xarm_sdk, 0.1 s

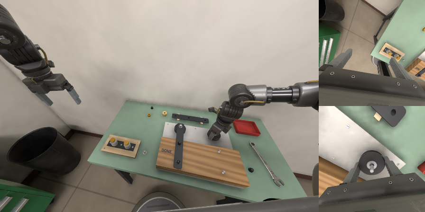R 438 -354 897, 0 0 -100, 56 -83 0, 68. L 504 383 1145, 0 0 -100, 0 -100 0, 110. Base. Camera 131 -6 1455, 71 -5 -70, -7 -100 0
right.set_servo_cartesian([438.2, -353.8, 896.8, 179.9, 0.0, 34.0])
right.set_gripper_position(525)
left.set_servo_cartesian([504.1, 382.9, 1145.0, 180.0, -0.1, 0.0])
left.set_gripper_position(850)
base.move(0.0, 0.0, 0.0)

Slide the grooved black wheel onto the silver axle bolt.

right.set_servo_cartesian([438.3, -353.8, 895.6, 179.8, 0.0, 34.5])
right.set_gripper_position(634)
left.set_servo_cartesian([504.4, 382.5, 1145.0, 180.0, -0.1, 0.0])
